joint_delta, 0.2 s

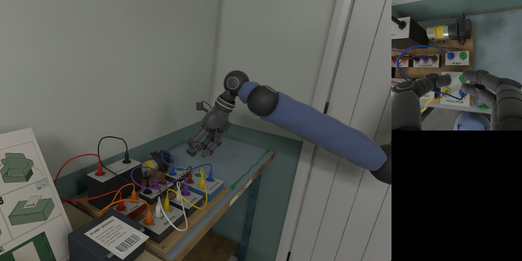R joints 15 0 -2 100 20 -93 99, 838 -246 942, 37 2 -93, -42 -89 -19, 20, tips 0 -22 159, 15 21 160, -15 20 160. Torso joints 932. Base. Camera 742 553 1304, 13 -94 -33, -98 -16 8

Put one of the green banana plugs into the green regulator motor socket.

R494496526518515427605501t500500500i500500500m500500499 B500500500
